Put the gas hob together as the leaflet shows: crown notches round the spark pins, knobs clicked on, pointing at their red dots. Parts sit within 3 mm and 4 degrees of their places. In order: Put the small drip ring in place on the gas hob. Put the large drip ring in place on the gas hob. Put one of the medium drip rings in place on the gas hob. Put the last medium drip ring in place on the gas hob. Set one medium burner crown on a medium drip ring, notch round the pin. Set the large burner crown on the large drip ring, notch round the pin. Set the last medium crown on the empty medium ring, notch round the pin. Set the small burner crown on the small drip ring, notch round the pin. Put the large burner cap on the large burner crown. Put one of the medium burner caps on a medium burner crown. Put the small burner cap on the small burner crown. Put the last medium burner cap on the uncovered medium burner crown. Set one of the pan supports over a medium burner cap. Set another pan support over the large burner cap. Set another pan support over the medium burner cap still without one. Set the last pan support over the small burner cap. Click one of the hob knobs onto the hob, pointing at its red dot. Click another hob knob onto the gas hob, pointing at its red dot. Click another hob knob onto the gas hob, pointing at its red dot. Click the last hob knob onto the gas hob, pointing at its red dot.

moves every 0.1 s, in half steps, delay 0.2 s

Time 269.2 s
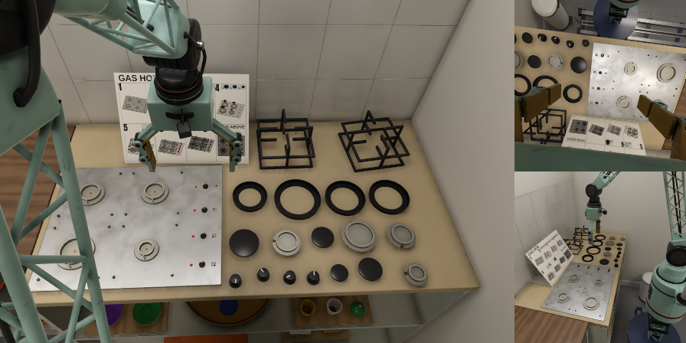C551 R469675394500600500400500497176e458515304

hold
R500506500
R500520500e500518500
R500536500e500536500
R500548500e502546501
R500550500e500544503
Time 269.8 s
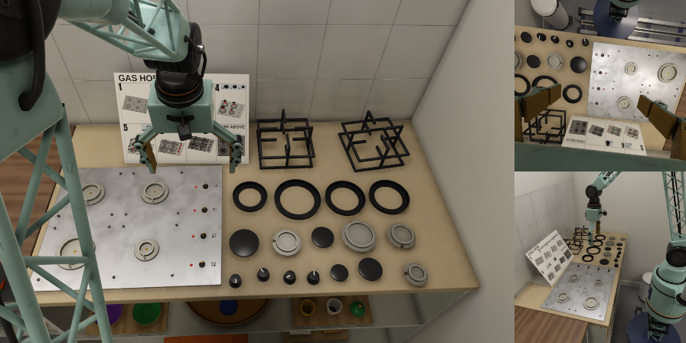C551 R469678394500600500400500497176e458516305

R500546500e500544503
R500534500e499540494
Re499526492
hold
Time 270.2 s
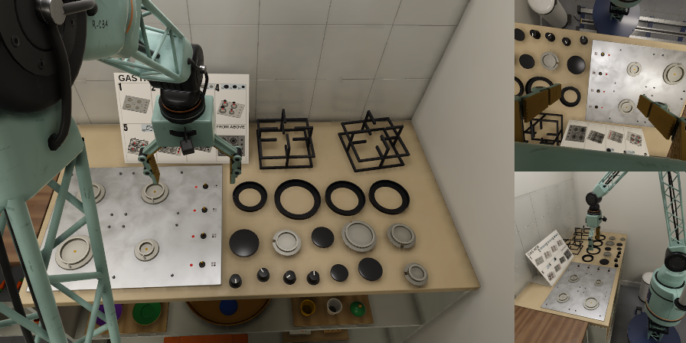C551 R469688394500600500400500497176e458526306

hold
R500502500
hold
R500500500500500500460
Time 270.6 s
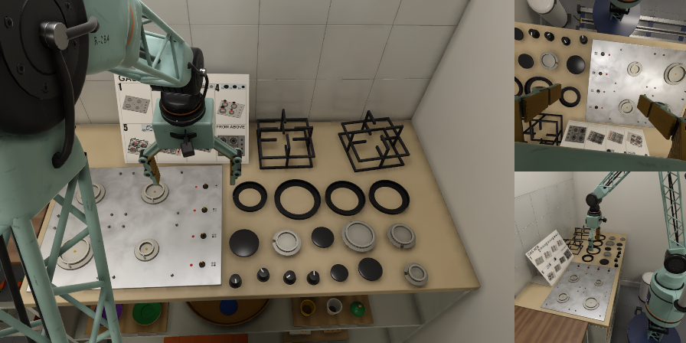C551 R469689394500600500400500497176e458529304

R503492503500500500460
R509484508500500500460
R530480523500498500500
R551484542500494500469
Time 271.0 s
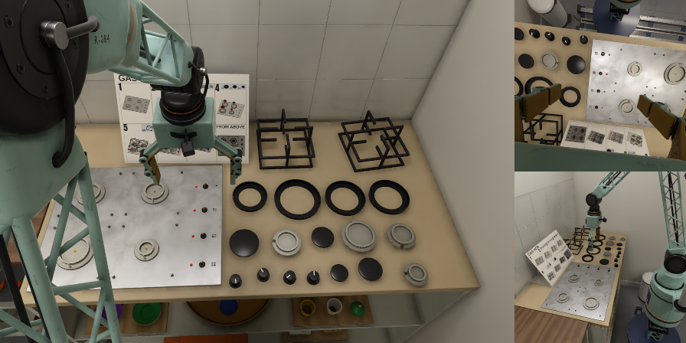C551 R469688395500600500400500497171e458529304

R573490559500488500500
R587496570500482500500
R590512573500476497500
R586534569501474496500
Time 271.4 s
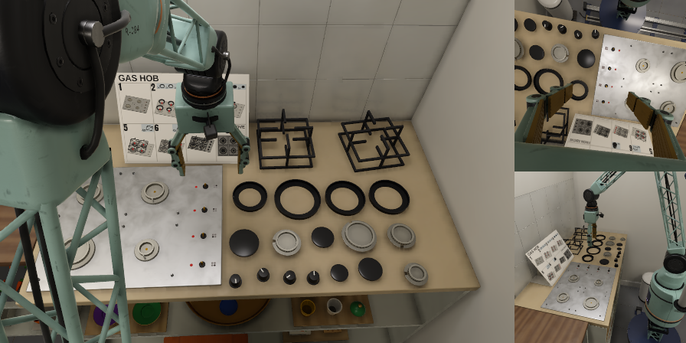C551 R481685404499600500400499491133e462531309

R572566558503474497500
R560592547503474497500
R541612535503472497500
R529620524504472495500
